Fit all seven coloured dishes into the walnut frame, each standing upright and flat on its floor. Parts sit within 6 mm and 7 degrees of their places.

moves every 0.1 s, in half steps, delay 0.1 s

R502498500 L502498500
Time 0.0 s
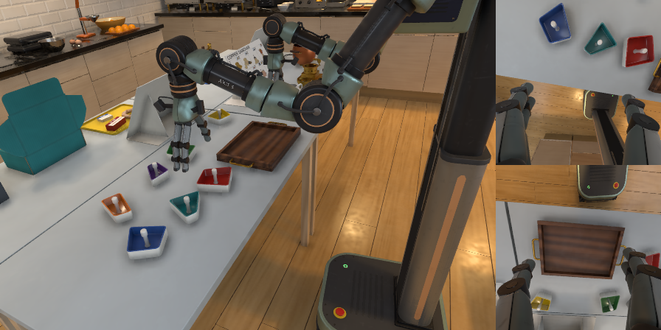C531 R517608556500600500467500406126t500425646i512574647m488574647e589574531 L457598435500600500533500594126t500575645i512426647m488426647e529565412

B503500503
B510500511
B521499522
B533499533
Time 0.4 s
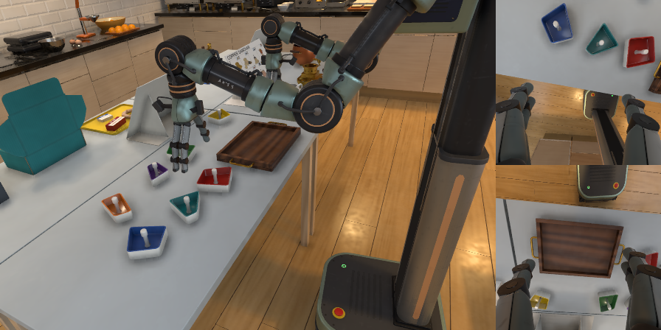C531 R514607555500600500469500405126t500425646i512574647m488574647e587574531 L456598433500600500531500595126t500575645i512426647m488426647e528565412

B543499542
B549499549
B556500557
B560500562
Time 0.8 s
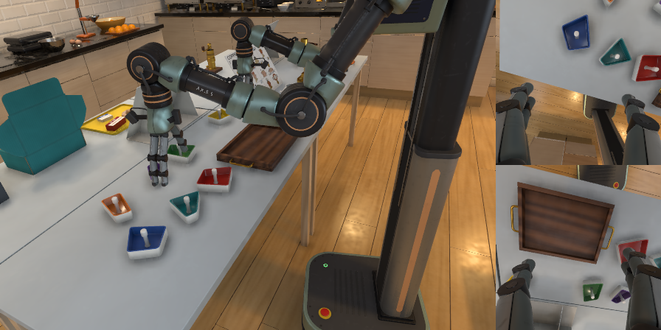C531 R485608548500600500481500402126t500425646i512574647m488574647e564574534 L443598420500600500519500598126t500575645i512426647m488426647e519564409

B561500563
B562500565
B559501561
B555500557
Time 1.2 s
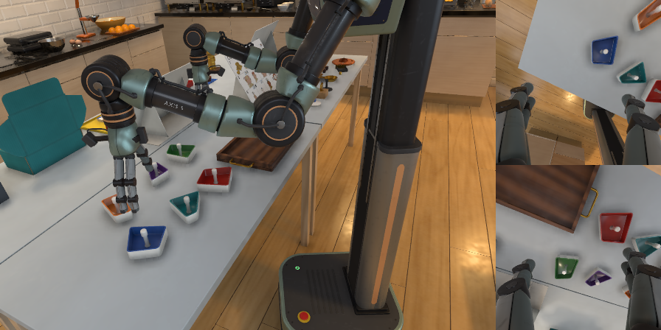C531 R448608532500600500500500400126t500425646i512574647m488574647e528574532 L430598398500600500500500600126t500575645i512426647m488426647e507565401

B549500551
B542499543
B534499535
B523499524
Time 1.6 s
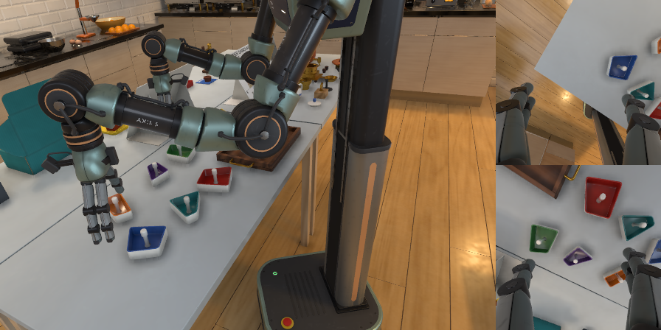C531 R421608514500600500514500401126t500425646i512574647m488574647e499574525 L422599379500600500486500599126t500575645i512426647m488426647e498565392

B511500512
hold
hold
hold
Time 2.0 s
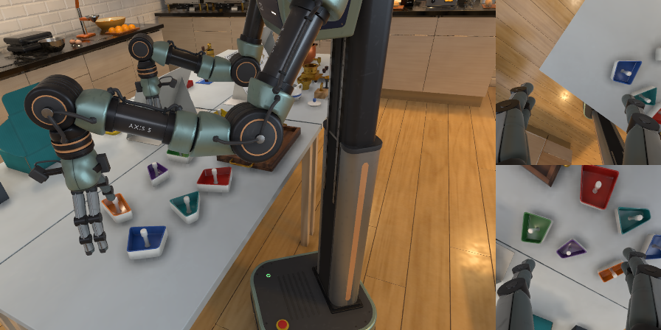C531 R416607510500600500517500401126t500425646i512574647m488574647e491574522 L421599375500600500483500599126t500575645i512426647m488426647e496565389

hold
hold
hold
hold
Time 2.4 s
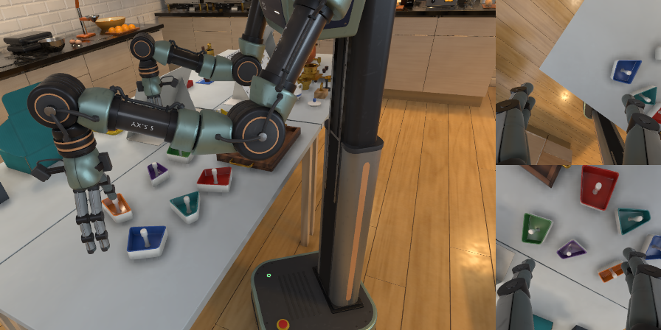C531 R416608510500600500517500401126t500425646i512574647m488574647e491574522 L421599375500600500483500599126t500575645i512426647m488426647e496564390

hold
R504498502t500501500i500499500m500499500
R500506504t500509500i500491500m500491500
R492518505t500512500i500488500m500488500
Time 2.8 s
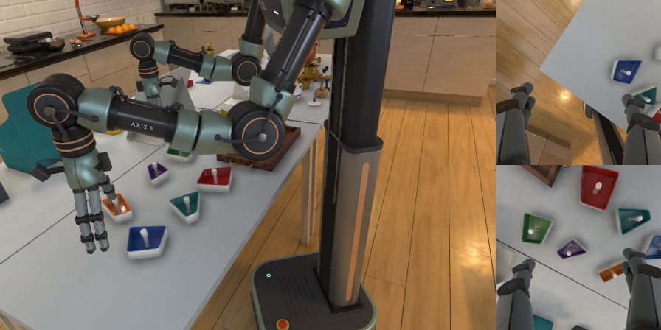C531 R416608510500600500517500401126t500426646i512573647m488573647e491574522 L422598375500600500483500599126t500575645i512426647m488426647e496565390

R481538508t500511500i500489500m500489500
R475556512500502500500t500508499i500490499m500490499
R470572518t500507500i500489500m500489500
R466580521t500506500i500489500m500489500
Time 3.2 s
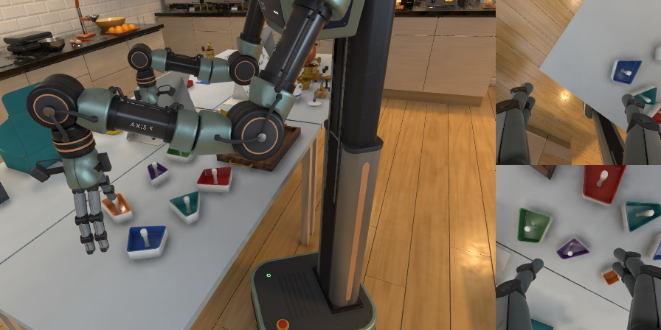C531 R412617512501600500516500401102t500439646i512558647m488558647e489574525 L421598375500600500483500599126t500575645i512426647m488426647e496565390

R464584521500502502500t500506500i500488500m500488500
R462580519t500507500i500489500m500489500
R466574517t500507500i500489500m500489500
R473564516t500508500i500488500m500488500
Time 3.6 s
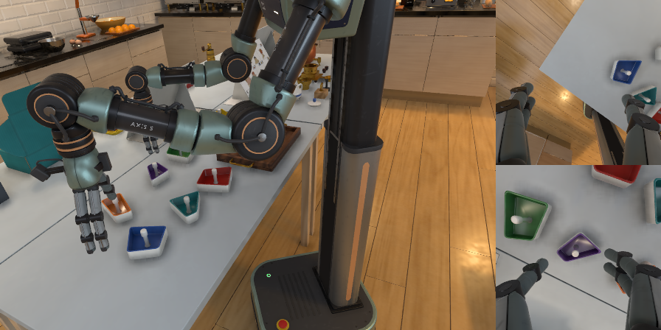C531 R404635516501600500515500401081t500447646i512545647m488545647e483572528 L422598375500600500483500599126t500575645i512426647m488426647e496565390

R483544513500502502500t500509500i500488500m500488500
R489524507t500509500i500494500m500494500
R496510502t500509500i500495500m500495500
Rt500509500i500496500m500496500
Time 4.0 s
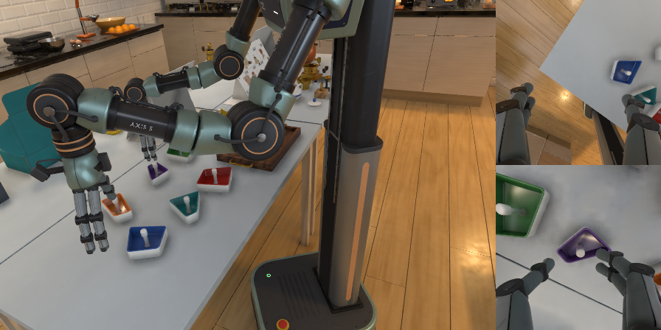C531 R400643518500600500514500401060t500457646i512534647m488534647e478569529 L421598375500600500483500599126t500575645i512426647m488426647e496565390

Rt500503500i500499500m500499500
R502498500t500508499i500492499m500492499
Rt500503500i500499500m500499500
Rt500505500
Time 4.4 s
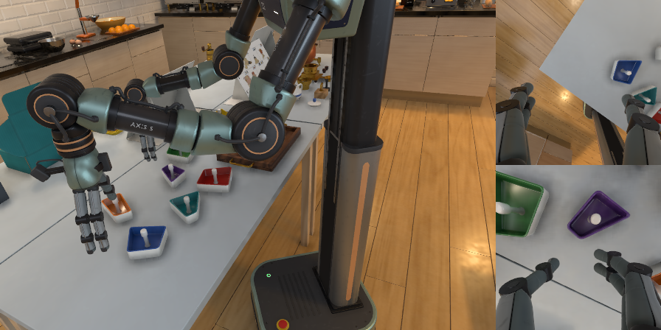C531 R400644518500600500514500401048t500464646i512529647m488529647e477569529 L422598375500600500483500599126t500575645i512426647m488426647e496565390

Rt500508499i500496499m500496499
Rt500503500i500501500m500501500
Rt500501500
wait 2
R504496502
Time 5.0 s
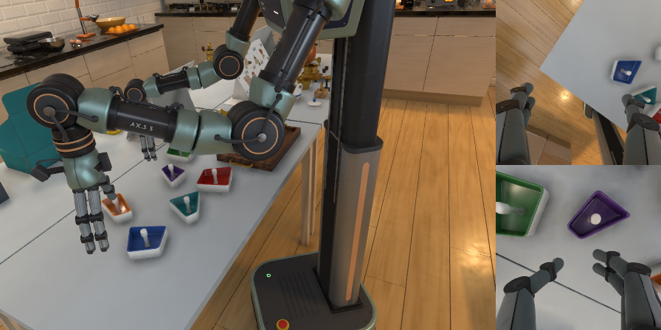C531 R400644518500600500514500401043t500469645i512530647m488530647e477569529 L422598375500600500483500599126t500575645i512426647m488426647e496565390

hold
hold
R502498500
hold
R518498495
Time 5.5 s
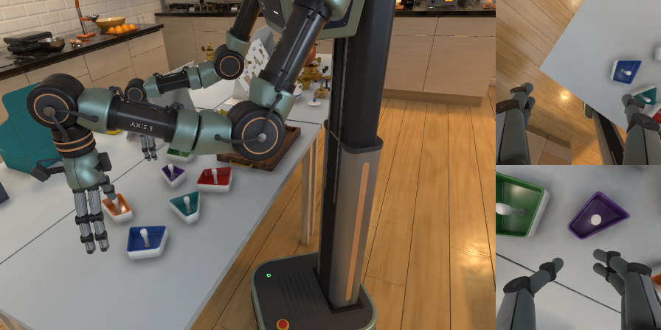C531 R400644518500600500514500401044t500469645i512530647m488530647e477569529 L422598375500600500483500599126t500575645i512426647m488426647e496565390

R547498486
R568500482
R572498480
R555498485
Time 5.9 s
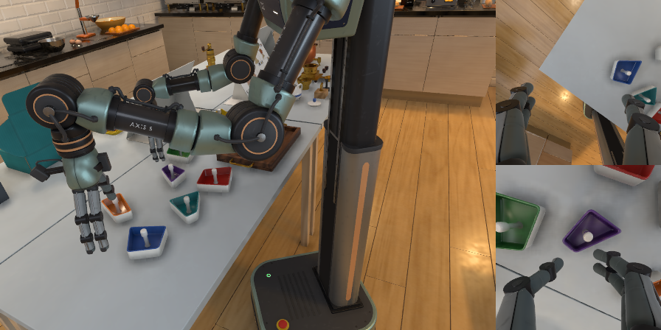C531 R409644515500600500514500401044t500469645i512530647m488530647e486573528 L421598375500600500483500599126t500575645i512426647m488426647e496565390

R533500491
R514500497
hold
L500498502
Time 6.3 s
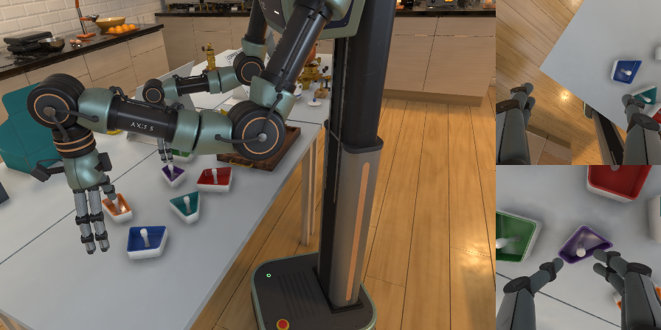C531 R415644513500600500514500401044t500469645i512530647m488530647e494575527 L422598375500600500483500599126t500575645i512426647m488426647e496565390

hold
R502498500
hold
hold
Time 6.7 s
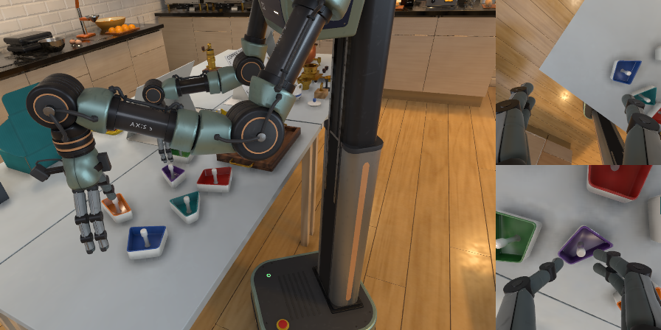C531 R415644513500600500514500401044t500469645i512530647m488530647e494575527 L421598375500600500483500599126t500575645i512426647m488426647e496564390

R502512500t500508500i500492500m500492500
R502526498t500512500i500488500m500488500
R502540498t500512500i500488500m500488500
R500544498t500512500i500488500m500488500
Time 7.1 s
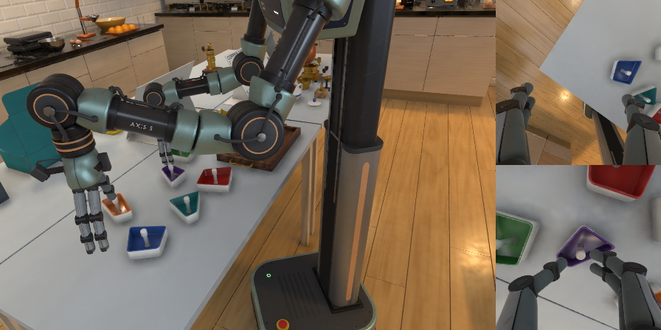C531 R415647513500600500514500401028t500477646i512522647m488522647e493575526 L421598375500600500483500599126t500575645i512426647m488426647e496565390

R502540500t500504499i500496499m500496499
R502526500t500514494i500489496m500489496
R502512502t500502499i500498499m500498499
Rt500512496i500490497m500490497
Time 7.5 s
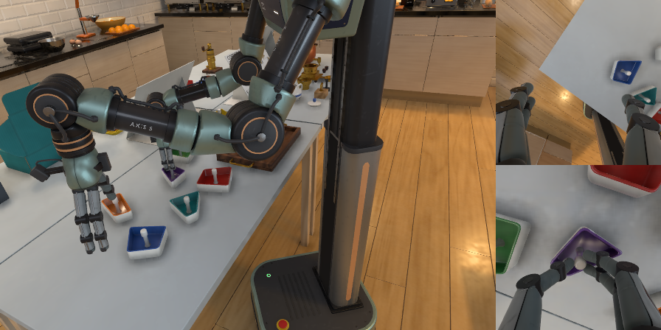C531 R415655513500600500514500401009t500487643i512513645m488513645e491575526 L421598375500600500483500599126t500575645i512426647m488426647e496565390

Rt500520490i500483493m500484493
Rt500527485i500478490m500478490
Rt500525485
Rt500524486i500480491m500481491
Rt500523487i500481491m500482492
hold
R502498500t500522488i500482492
R502494500
R502486500
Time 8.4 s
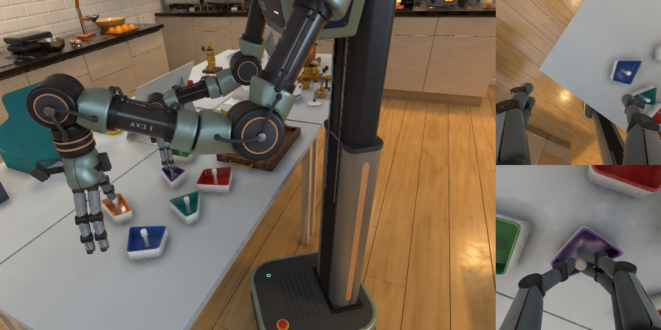C531 R415655513500600500514500401005t500489643i512512645m488511645e491575526 L421598375500600500483500599126t500575645i512426647m488426647e496564390

R502468500m500483492
R502452500t500521489
R502436500
R502426500
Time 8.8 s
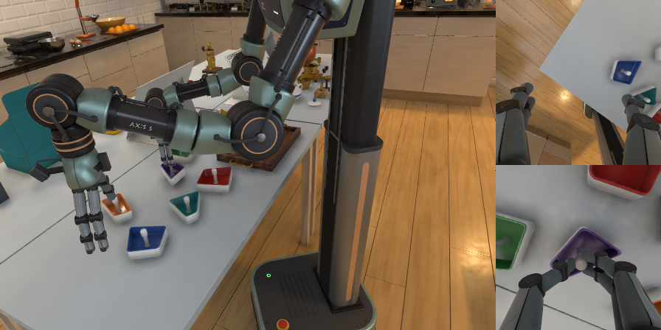C531 R416650513500600500514500401005t500489643i512512645m488512645e493575526 L421598375500600500483500599126t500575645i512426647m488426647e496565390

R502428502
R502440502
R500456502
R500474500t500520490i500483493m500484493
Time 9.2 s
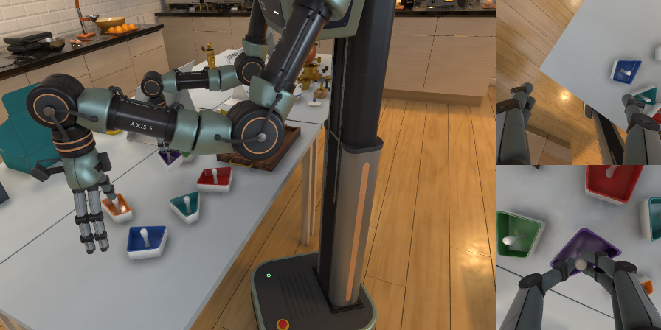C531 R416636513500600500514500401005t500489643i512512645m488512645e495575527 L421598375500600500483500599126t500575645i512426647m488426647e496565390

R500486500
hold
Rt500519490i500483492
Rt500518490i500484492
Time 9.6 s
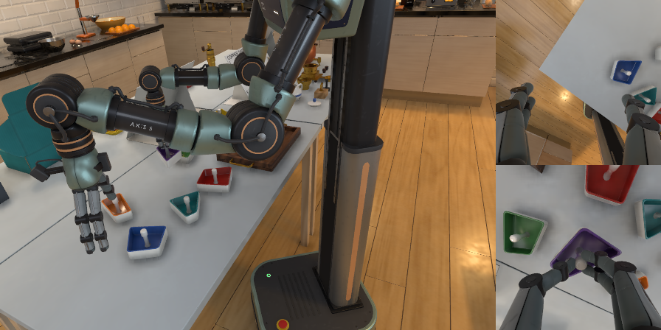C531 R415633513500600500514500401006t500489644i512512646m488512645e494575526 L421598375500600500483500599126t500575645i512426647m488426647e496564390

Rt500517491i500485493m500485494 B500499499
Rm500486494 B497494489
B491484472
Rt500517492 B484474455
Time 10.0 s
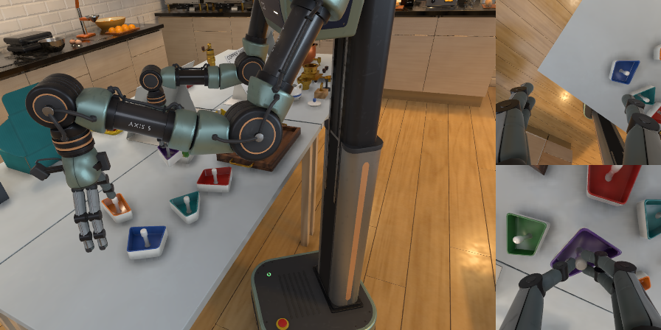C531 R416633516500600501512501401006t500489644i512512646m488512645e495575528 L420599378500600501485499599126t500575645i512426647m488426647e495564391

B480468444
B480468443
R506498504498500502500 B484472452
B489482468
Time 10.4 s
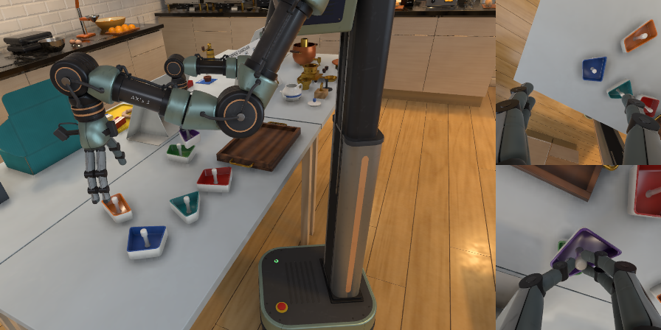C531 R431633551500600500497500400006t500489644i512512646m488512645e509575547 L413598414500600499501501600126t500575645i512426647m488426647e489565412

Rt500516492i500486494m500487494
hold
hold
hold
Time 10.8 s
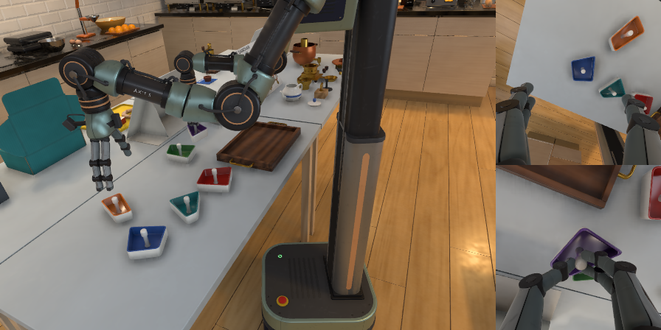C531 R435633556499600500493500400006t500489644i512512646m488512645e515575553 L412599420501600500504500600126t500575645i512426647m488426647e487564419

R505498510
hold
hold
hold
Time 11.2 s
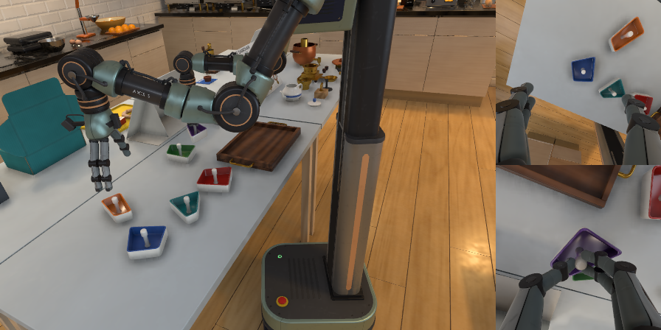C531 R435633557500600500493500400006t500489644i512512646m488512645e515575553 L412598421500600500504500600126t500575645i512426647m488426647e487565419

hold
hold
R511498507500498500500
R529498516500496500500
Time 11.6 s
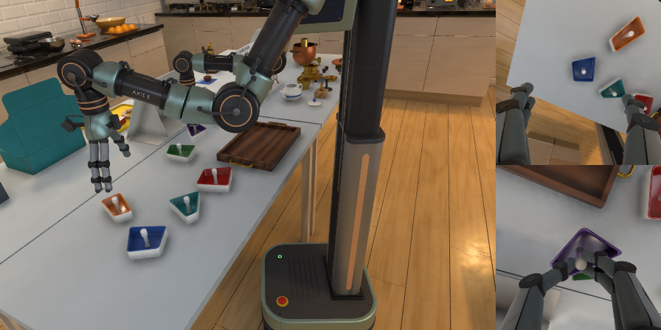C531 R435633556500600500493500400006t500489644i512512646m488512645e515575553 L411599420500600500504500600126t500575645i512426647m488426647e487564419

R552498530498492500500
R573498544498488500500
R590498554500484500500
R600498558500482498500
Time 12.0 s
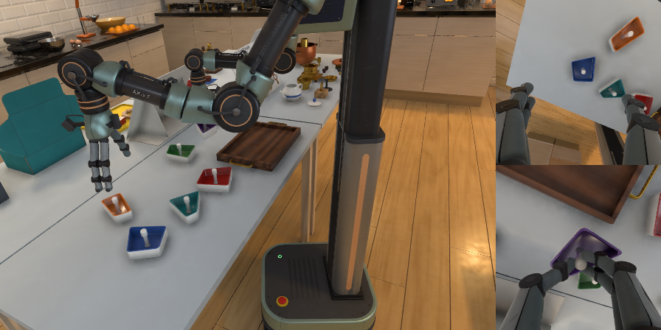C531 R446633563500600499500499400006t500489644i512512646m488512645e524577559 L412598420500600500504500600126t500575645i512426647m488426647e487565419

R605498563498482498500
R605498563498482498500
R607498563498482498500
R605498563498482500500
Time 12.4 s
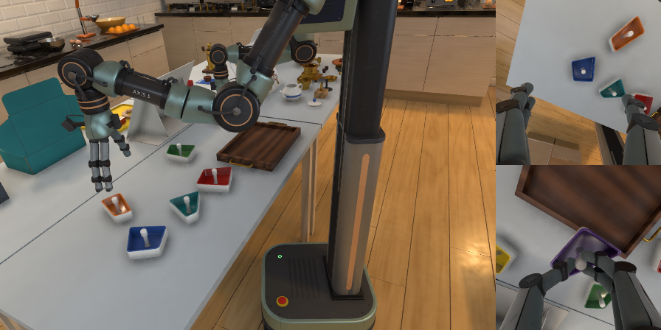C531 R468633576501600499513499401006t500489644i512512646m488512645e545573577 L412598420500600500504500600126t500575645i512426647m488426647e487564419

R605498563498482500500
R605498563498482498500
R596502556498482498500
R582510547498486500500
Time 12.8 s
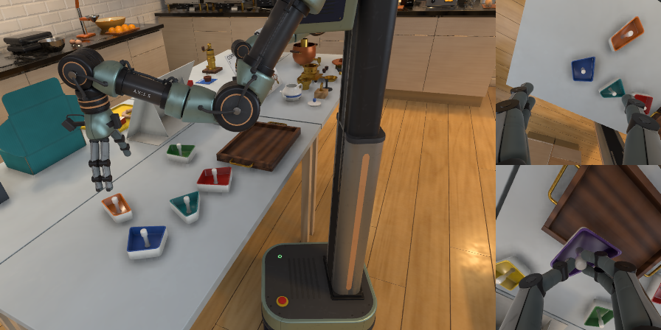C531 R489633589502600498526498403006t500489644i512512646m488512645e562554603 L412598421500600500504500600126t500575645i512426647m488426647e487564419

R559524533498490500500
R538532521500494500500
R517528509
R508516501
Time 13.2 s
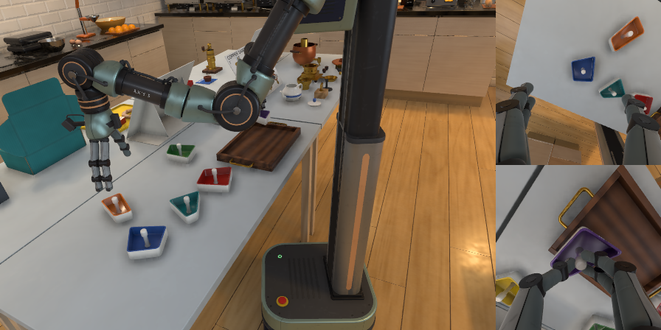C531 R500639596502600497532497405006t500489644i512512646m488512645e566540613 L412598421500600500504500600126t500575645i512426647m488426647e487564419

R502506498
hold
hold
hold
hold
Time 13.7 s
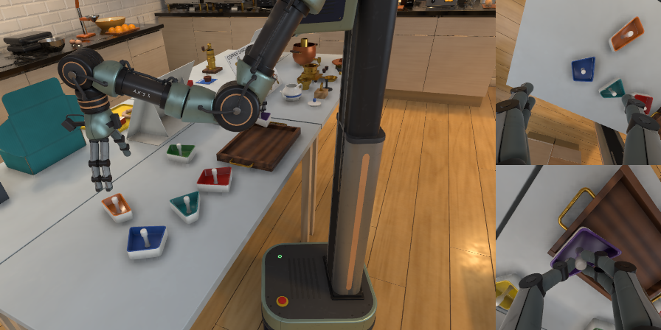C531 R500640596502600498532497405006t500489644i512512646m488512645e567542611 L412598421500600500504500600126t500575645i512426647m488426647e487564419

R500500498
R500502498
R502508498
R502512498
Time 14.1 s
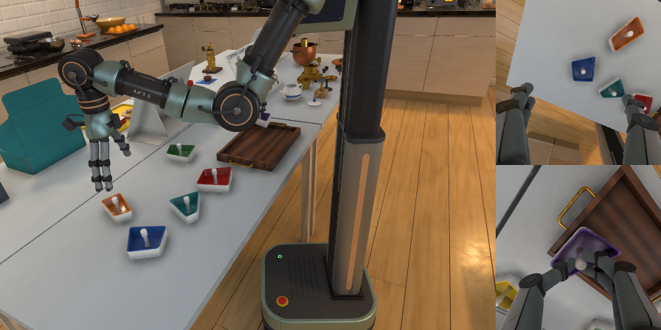C531 R500641596502600498532497405006t500489644i512512646m488512645e567543610 L412598421500600500504500600126t500575645i512426647m488426647e487564419

R502520498
R502524500
R502526500
R502526500
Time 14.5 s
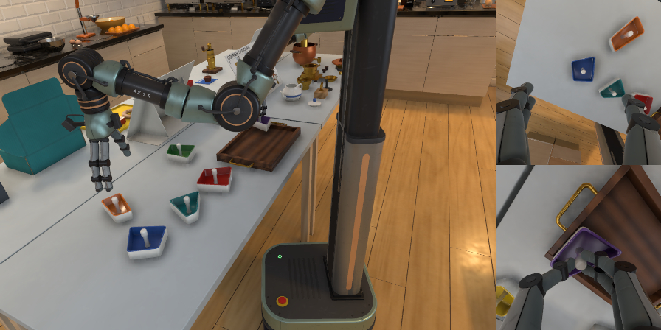C531 R500646596502600497532497405006t500489644i512512646m488512645e568547606 L412598421500600500504500600126t500575645i512426647m488426647e487564419

R502522498500500500500
R500518498
R502512498
R502506500
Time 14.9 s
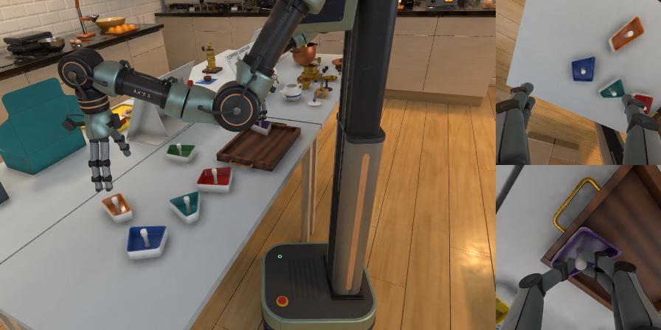C531 R500651596502600497532497405006t500489644i512512646m488512645e568552601 L412598421500600500504500600126t500575645i512426647m488426647e487564419

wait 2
Rt500508497i500493497m500493498
R500500498500498500500t500500499i500499500m500499500
R500498498t500498500i500501500m500501500
R502496500t500497500i500503500m500503500
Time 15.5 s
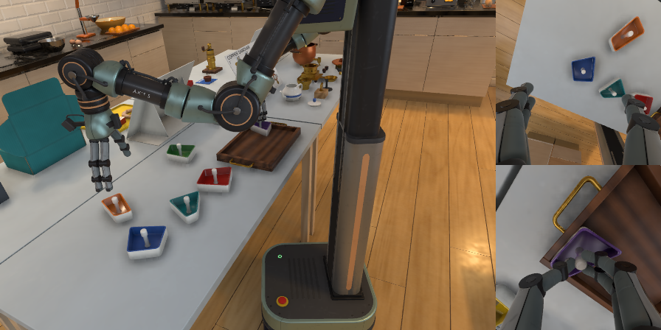C531 R500651596502600497533497405007t500488644i512513646m488512646e568553600 L412598420500600500504500600126t500575645i512426647m488426647e487564419

R502490500t500497500i500504500m500504500
R502480498500502500500t500492500i500509500m500509500
R502458500t500485501i500516500m500516500
R502444502t500486501i500514500
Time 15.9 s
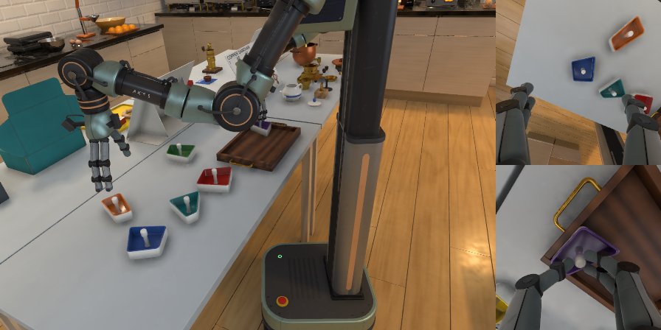C531 R500649596502600497532497405016t500484644i512517646m488516646e568551602 L412598421500600500504500600126t500575645i512426647m488426647e487564419

R493450507500502500500t500490501
R481466516500506500500
R459484535500514500500t500497500
R440494551500520500500
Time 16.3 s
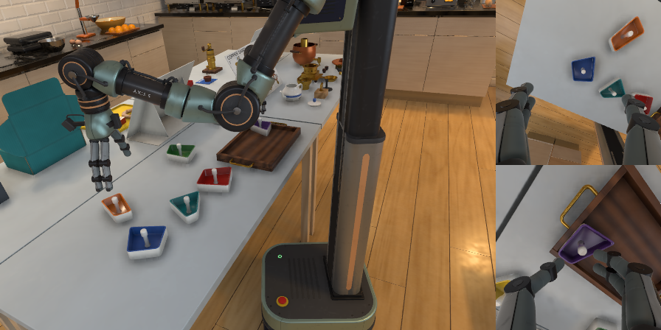C531 R498640597502600498530497405043t500470645i512530646m488530646e565542611 L412598421500600500504500600126t500575645i512426647m488426647e487564419

R422498566502526502500t500499500
R414498575502528502500
R409498579502530500500
R409498577502530500500
